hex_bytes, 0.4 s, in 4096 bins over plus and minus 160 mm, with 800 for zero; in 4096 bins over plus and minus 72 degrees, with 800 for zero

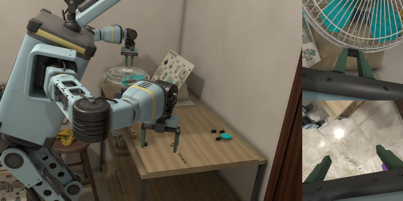R 66 563 969, -1 100 1, 99 1 -16, 104. L -108 569 2010, 0 100 0, -100 0 0, 23. Base. Camera 754, 3 37 93, 100 -7 0

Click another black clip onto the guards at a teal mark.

8008008008008008000D77F97FE8917FF8047FFFF5800800800
